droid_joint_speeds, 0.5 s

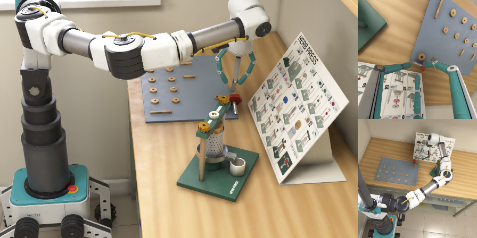R joints 105 53 -90 68 -74 95 119, 638 -295 135, 0 25 -97, 20 95 25, 36, tips 0 -24 200, 21 12 200, -21 13 200. Torso joints 271. Base. Camera 272 -1814 1025, 11 83 -55, 99 -12 2

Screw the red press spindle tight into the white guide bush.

[-0.16, -0.06, 0.06, -0.04, 0.09, -0.15, -0.31, 0.79, 0.000, 0.000, 0.000, 0.000, 0.000, 0.000, 0.000, 0.000, 0.000, 0.000, 0.000, 0.000, 0.000]
